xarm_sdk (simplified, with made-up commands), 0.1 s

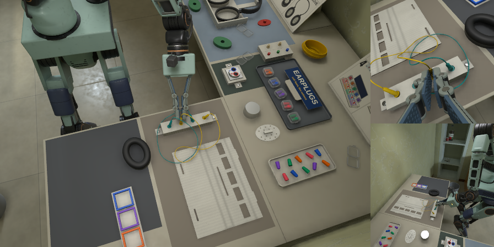R 366 334 858, 71 -10 -70, -14 -99 0, 6. Base. Camera 762 240 1561, -45 13 -88, 22 98 3
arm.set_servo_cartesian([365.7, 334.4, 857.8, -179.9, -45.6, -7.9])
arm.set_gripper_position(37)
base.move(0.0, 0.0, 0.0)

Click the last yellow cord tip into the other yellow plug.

arm.set_servo_cartesian([365.7, 334.4, 849.8, -180.0, -45.5, -7.9])
arm.set_gripper_position(23)
